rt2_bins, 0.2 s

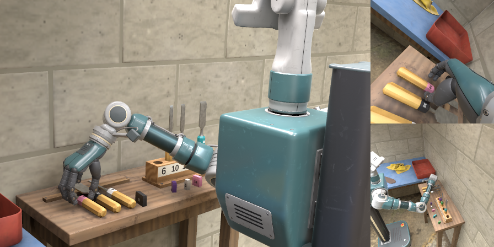R 544 132 27, 0 4 -100, -1 100 4, 36, tips 15 21 124, 24 72 125, 6 72 125, -10 40 66, -22 39 60. Base. Camera -448 724 502, 71 -67 -24, -68 -74 5

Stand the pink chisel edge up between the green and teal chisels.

0 128 127 125 128 128 128 207 128 135 128 128 121 128 128 121 128 128 128 128 128 128 128 128 128 128
